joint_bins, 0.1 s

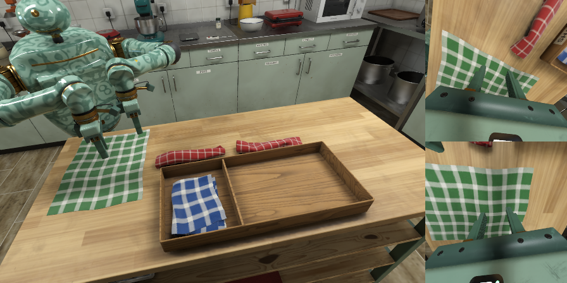R joints 104 17 -81 79 126 -120 28, 582 -67 131, 8 0 -100, 96 -26 7, 43. L joints 108 24 -86 93 128 -113 1, 540 77 131, 7 -2 -100, 96 -27 7, 44. Torso joints 227. Base. Camera 1262 -122 606, -62 46 -63, 64 77 -6

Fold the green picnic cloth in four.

129 130 126 127 129 130 137 101 127 131 129 137 127 127 122 103 128 128 128 128
